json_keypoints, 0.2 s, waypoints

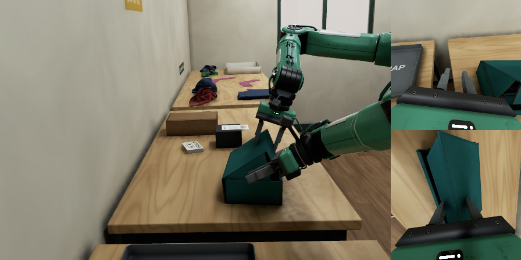R 547 23 946, 32 1 -95, 95 1 32, 51. L 568 260 931, 88 -1 -48, -9 -99 -14, 30. Base. Camera 488 1194 1316, 23 -94 -26, -97 -22 -5
{"right": {"points": [509.3, 22.6, 1059.5, 513.7, 23.0, 934.4, 581.2, 23.8, 957.0]}, "left": {"points": [463.2, 261.7, 988.4, 566.2, 235.4, 927.3, 570.7, 285.0, 934.3]}, "base": [0.0, 0.0, 0.000]}

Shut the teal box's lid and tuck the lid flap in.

{"right": {"points": [494.2, 21.4, 1045.9, 509.1, 21.6, 921.7, 574.0, 22.5, 949.6]}, "left": {"points": [463.5, 260.3, 987.2, 566.5, 234.3, 926.1, 570.9, 283.8, 933.1]}, "base": [0.2, -0.3, 0.000]}
